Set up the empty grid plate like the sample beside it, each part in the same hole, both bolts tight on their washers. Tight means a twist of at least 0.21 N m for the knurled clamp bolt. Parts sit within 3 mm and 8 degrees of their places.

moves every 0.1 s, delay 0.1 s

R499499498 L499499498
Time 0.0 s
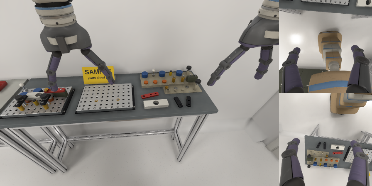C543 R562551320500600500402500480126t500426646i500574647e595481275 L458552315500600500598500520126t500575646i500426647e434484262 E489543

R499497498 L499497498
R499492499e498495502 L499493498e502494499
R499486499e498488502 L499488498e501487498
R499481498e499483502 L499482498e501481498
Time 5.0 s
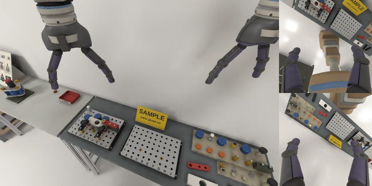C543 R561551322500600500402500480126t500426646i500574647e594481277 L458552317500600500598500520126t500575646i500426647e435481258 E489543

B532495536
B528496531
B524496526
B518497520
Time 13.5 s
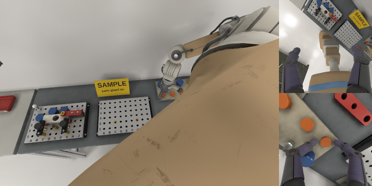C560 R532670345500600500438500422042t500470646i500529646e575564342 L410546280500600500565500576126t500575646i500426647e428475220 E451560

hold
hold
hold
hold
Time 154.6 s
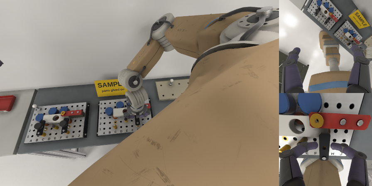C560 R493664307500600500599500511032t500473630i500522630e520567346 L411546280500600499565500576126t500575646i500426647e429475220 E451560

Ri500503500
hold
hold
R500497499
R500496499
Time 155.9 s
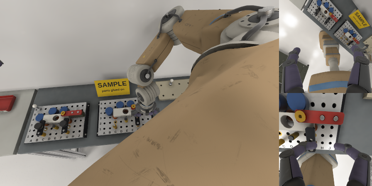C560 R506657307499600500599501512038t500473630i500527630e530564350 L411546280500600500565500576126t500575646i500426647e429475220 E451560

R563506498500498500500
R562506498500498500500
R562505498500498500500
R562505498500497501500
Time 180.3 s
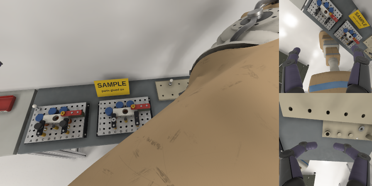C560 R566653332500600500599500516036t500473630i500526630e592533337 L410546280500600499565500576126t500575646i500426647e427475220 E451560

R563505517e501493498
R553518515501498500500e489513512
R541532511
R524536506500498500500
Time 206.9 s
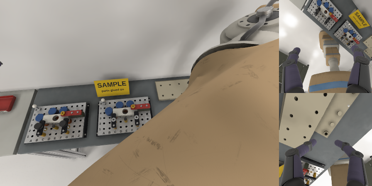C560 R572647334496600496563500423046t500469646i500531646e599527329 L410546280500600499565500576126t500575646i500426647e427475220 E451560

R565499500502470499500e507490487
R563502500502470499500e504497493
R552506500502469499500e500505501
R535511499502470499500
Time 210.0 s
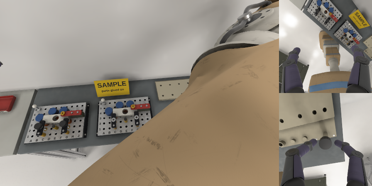C560 R608659335500600500599500485042t500471646i500530646e592535337 L410546280500600499565500576126t500575646i500426647e427475220 E451560

Rt500505500i500496500
Rt500505500i500496500
Rt500505500i500496500
Rt500505500i500496500
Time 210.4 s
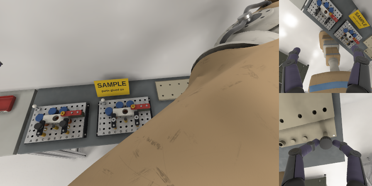C560 R608659335500600500599500485031t500477646i500525646e592535337 L410546280500600499565500576126t500575646i500426647e427475220 E451560

Rt500499500i500496500
Rt500503499i500496499
Rt500507497i500490497
Rt500513496i500485495
Ri500484494
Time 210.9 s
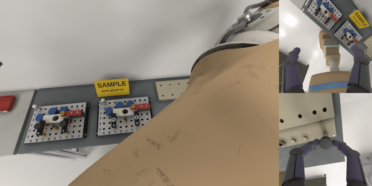C560 R608659335500600500599500485028t500479646i500523646e592535337 L410546280500600499565500576126t500575646i500426647e427475220 E451560

R500496499t500512496i500483494
R500487498
R500477498e509476490 Le502501502
R500465498e509466488
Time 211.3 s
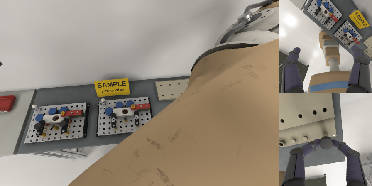C560 R608658335500600500599500485026t500480646i500522646e593533336 L410546280500600499565500576126t500575646i500426647e427475220 E451560

R498459499500499500500e506459487
R485462501500495500500
R469471502500491501500
R453482503500489501500
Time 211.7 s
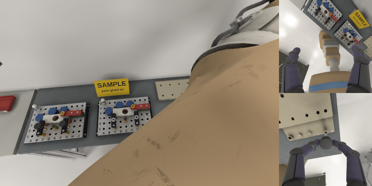C560 R606643335501600500599499488026t500480646i500522646e596517331 L410546280500600499565500576126t500575646i500426647e427475220 E451560

R443489503500488500500
R437493503499487500500
R437494502499486501500
R436495501500485501500
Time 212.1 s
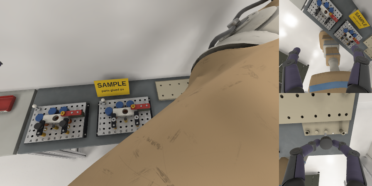C560 R585638336501600500600499505026t500480646i500522646e594512331 L410546280500600499565500576126t500575646i500426647e427475220 E451560

R437495499500485500500
R436495496500484500500
R435495495500483500500
R436495492500483500500
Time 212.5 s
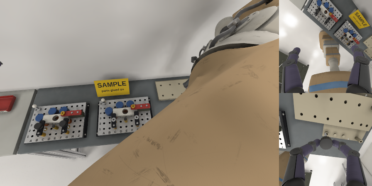C560 R559636336500600500597500526026t500480646i500522646e591521337 L410546280500600499565500576126t500575646i500426647e428475220 E451560

R437495490500483500500
R438495487500483500500e454558525
R439495485500483500500e439549525
R438494482500483499500e425533527
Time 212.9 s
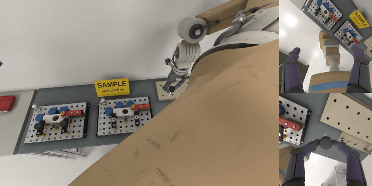C560 R533635332499600499587501548026t500480646i500522646e579543347 L410546280500600499565501576126t500575646i500426647e428475220 E451560

R439494480500483499500e416513524
R440494478501484499500e412498518
R442494475501484499500e413489509
R443494472500484500500e416482499
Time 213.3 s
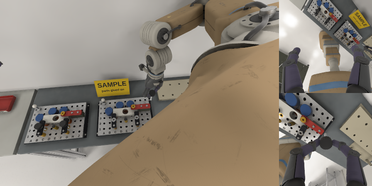C560 R508633325500600499574501567026t500480646i500522646e547550356 L410546280500600499565500576126t500575646i500426647e428475219 E451560

R443494471500485500500e419475490
R444494470500486500500e423470481
R444495469500487500500e430471474
R447497470500488500500
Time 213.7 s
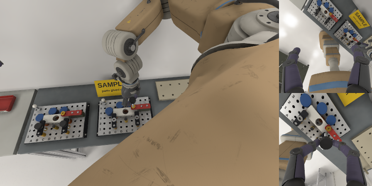C560 R485632314500600500558500582026t500480646i500522646e513541352 L411546280500600499565501576126t500575646i500426647e429475220 E451560

R453501471500489501500
R465507477499490501500
R478511486499491501500
R491511493
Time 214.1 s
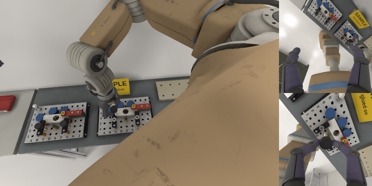C560 R466633303501600500544499590026t500480646i500522646e494538340 L411546280500600499565500576126t500575646i500426647e429475220 E451560

R498508497
R501504499
hold
hold
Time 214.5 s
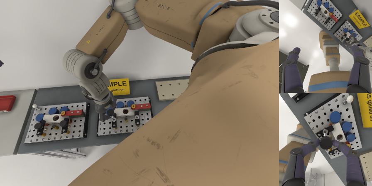C560 R463637302500600500540500592026t500480646i500522646e492541338 L411546280500600499565500576126t500575646i500426647e429475220 E451560

hold
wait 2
R502499499
hold
hold
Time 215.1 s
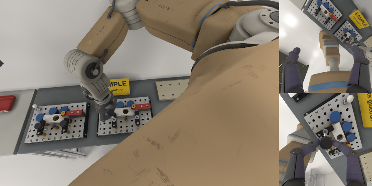C560 R464637302500600500540500592026t500480646i500522646e492541338 L411546280500600500565500576126t500575646i500426647e429475220 E451560

hold
R500499498501500500500
R499500498
R499502498501500500500
R500504498
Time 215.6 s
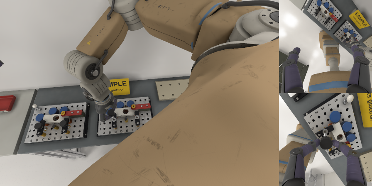C560 R464637302500600500540500592026t500480646i500522646e492541338 L411546280500600499565500576126t500575646i500426647e429475220 E451560

R500505499
R500505499
R501504499
R501504499
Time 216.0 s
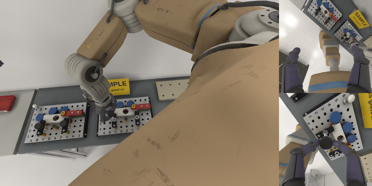C560 R463639302500600501540499592026t500480646i500522646e491543337 L411546280500600499565500576126t500575646i500426647e429475220 E451560

R501505499
R501505499
R501505499
R500503499
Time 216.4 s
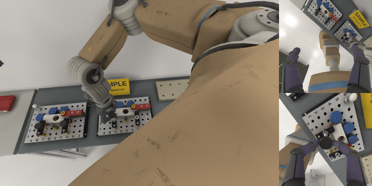C560 R463642302500600501540499592026t500480646i500522646e491545337 L411546280500600500565500576126t500575646i500426647e429475220 E451560

R500502499
R500503499
R500504499
R501504499
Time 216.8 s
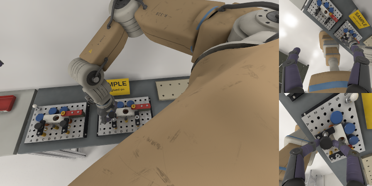C560 R463644302500600501540499592026t500480646i500522646e491546336 L411546280500600500565500576126t500575646i500426647e429475220 E451560

R501504499
R501505500
R501505499
R501505499
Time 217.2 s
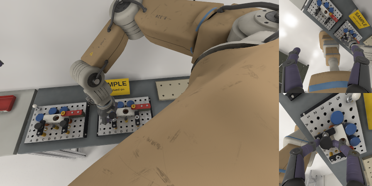C560 R463646302500600501540499592026t500480646i500522646e491548336 L411546280500600500565500576126t500575646i500426647e429475220 E451560

R501504498
R500504498
R500504499
R500505499
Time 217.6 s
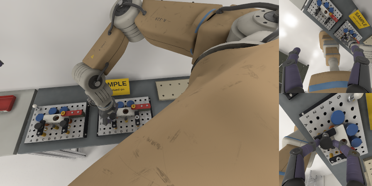C560 R463649302500600501540499592026t500480646i500522646e491550336 L411546280500600500565500576126t500575646i500426647e429475220 E451560

R501505499
R501504499
R501504499
R501505499
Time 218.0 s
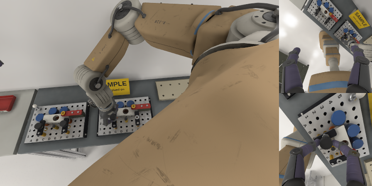C560 R463651302500600501540499592026t500480646i500522646e491551335 L411546280500600500565500576126t500575646i500426647e429475220 E451560

R501505499
R500504499
R500504499
R501505499
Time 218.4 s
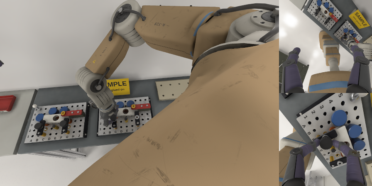C560 R463654302500600501540499592026t500480646i500522646e491553334 L411546280500600500565500576126t500575646i500426647e429475220 E451560

hold
hold
hold
R500499499501522500500t500513495i500481493
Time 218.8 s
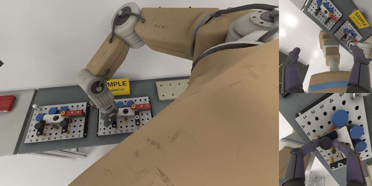C560 R463655302500600501540499592026t500480646i500522646e492554334 L411546280500600500565500576126t500575646i500426647e429475220 E451560

R500499499501545500500t500514495i500480493
R501499499500556501500
R501499499500557501500
R501499499500557501500
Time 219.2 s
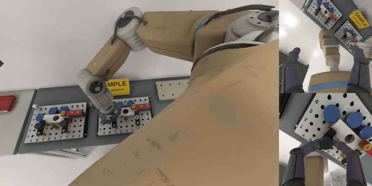C560 R463655302500600501579499561025t500480646i500522646e494557334 L411546280500600500565500576126t500575646i500426647e429475220 E451560

R501499498501557500500
R501498498501557500500
R501498498500557501500e501503499
R501499498500558501500
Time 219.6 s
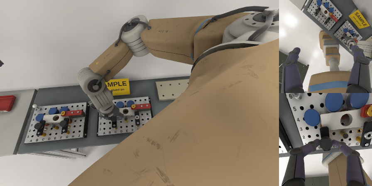C560 R463655302501600501599500486025t500480646i500522646e497562334 L411546280500600499565500576126t500575646i500426647e429475220 E451560

R500498498500558501500e498498500
R500498498500557501500e498499499
R500498498501557501500e497497499
R500498498500557501500e498500498
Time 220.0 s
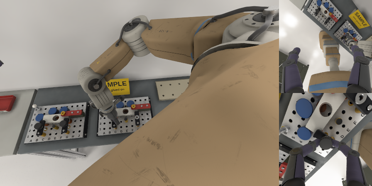C560 R463655302500600501557501418025t500480646i500521646e497562334 L411546280500600499565500576126t500575646i500426647e429475220 E451560

R500498498500558501500e499500499
R499498498500557501500e500502499
R499498498500557500500e498500498
R499498498500557501500e497498499
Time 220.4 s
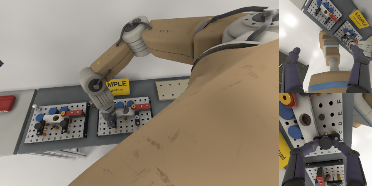C560 R464656302500600501480501402025t500479646i500521646e497563334 L411546280500600499565500576126t500575646i500426647e429475220 E451560

R499498498501557501500e498499499
R499498498501557501500e499500499
R499498498500558501500e500501499
R499498499500558501500e499498500
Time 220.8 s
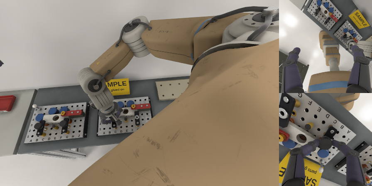C560 R464656302500600501416501446025t500479646i500521646e497563334 L411546280500600499565500576126t500575646i500426647e429475220 E451560

R499498499500558501500
R499498499501558501500e502505499
R499498499501555501500
R499498499500536501500
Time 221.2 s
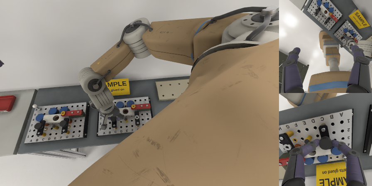C560 R463656302500600501403500523025t500479646i500521646e497564334 L411546280500600499565500576126t500575646i500426647e428475220 E451560

R500498499500515500500
hold
hold
R500498499500496500500t500512496i500486495
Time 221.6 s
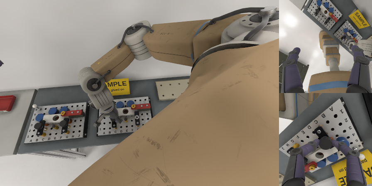C560 R463656302501600501415500553025t500479646i500521646e498565334 L411546280500600499565500576126t500575646i500426647e429475220 E451560

R500498499500489500500t500504499i500495499
R500498499500470500500t500499500i500501500
R500498499500452500500t500497500i500503500
R500499499500441500500t500495500i500505500e492486501
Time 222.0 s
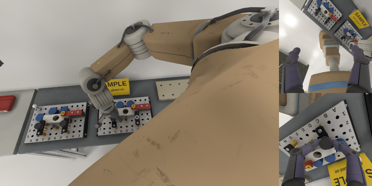C560 R463655302501600501407500536027t500478646i500522646e498565334 L411546280500600499565500576126t500575646i500426647e429475220 E451560

R500499499500439499500t500494499i500507500
R500498499500438499500i500504500
R501498499499439499500t500498500
R501499499499438499500e491485500
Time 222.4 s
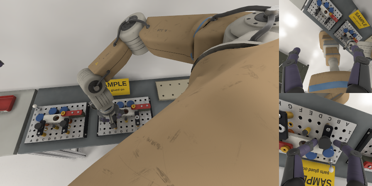C560 R463656302500600502410501455040t500471646i500528646e495560334 L411546280500600499565500576126t500575646i500426647e429475220 E451560

R501499499500440499500
R500498499500439499500
R500498499500439499500
R500498499499439499500e491485496
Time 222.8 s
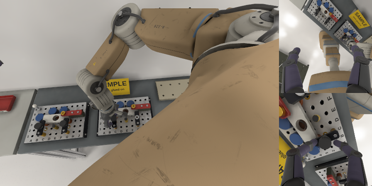C560 R463655302500600501476501403040t500471646i500528646e491554334 L411546280500600500565500576126t500575646i500426647e429475220 E451560

R501499499499439499500
R501499499500438500500e494491497
R501499499500439500500e498497499
R501498499500438499500e500500500
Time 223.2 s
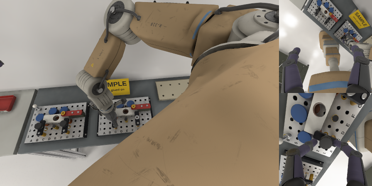C560 R463656302500600501557501418040t500471646i500528646e488549332 L411546280500600499565500576126t500575646i500426647e429475220 E451560

R500498499500440499500e501502500
R501499499500439499500
R501499499500440499500e499497500
R501498499499438499500e501500501
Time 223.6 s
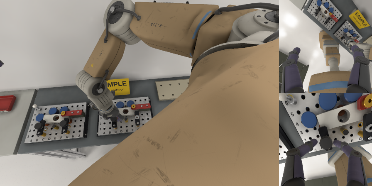C560 R463656302501600501599500490040t500471646i500528646e488549332 L411546280500600499565500576126t500575646i500426647e429475220 E451560

R501498499499439499500e503503502
R500499499500439500500e501500501
R501499499500440500500e500500500
R501499499500440500500e501501501
